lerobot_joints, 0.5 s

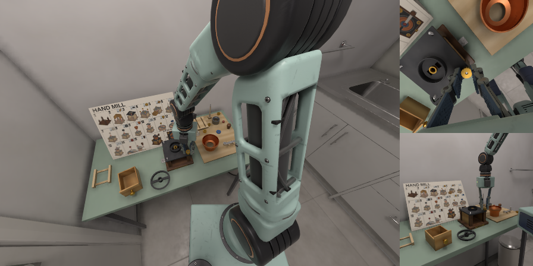R joints -25 19 7 125 -4 36 41, 359 195 119, 0 0 -100, -11 -99 0, 22. Torso joints 379. Base. Camera -3 135 690, 64 0 -77, 0 -100 0
{"j1.pos": -24.8, "j2.pos": 19.2, "j3.pos": 6.6, "j4.pos": 125.2, "j5.pos": -4.1, "j6.pos": 35.6, "j7.pos": 40.6, "grip.pos": 16, "t1.pos": 379.0, "forward.pos": 0.0, "left.pos": 0.0, "turn_left.pos": 0.0}

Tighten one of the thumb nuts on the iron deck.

{"j1.pos": -37.9, "j2.pos": 18.9, "j3.pos": -7.9, "j4.pos": 125.8, "j5.pos": 3.5, "j6.pos": 35.3, "j7.pos": 98.1, "grip.pos": 0, "t1.pos": 379.0, "forward.pos": -0.1, "left.pos": 0.1, "turn_left.pos": 0.0}
